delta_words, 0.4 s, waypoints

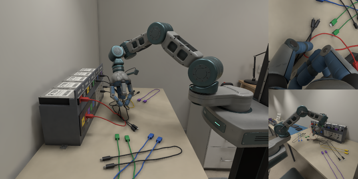R -43 336 765, 19 85 -50, -93 -1 -37, 8, tips 0 -14 158, -23 0 95, 0 14 157, 16 0 125. Base. Camera 434, 1 33 95, 100 -3 0

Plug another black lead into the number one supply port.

R right 14 down 40 near 17 tipaway 2 ccw 21 tipleft 1 open 1t500500500i499500503m500499500r504500495 B500500500
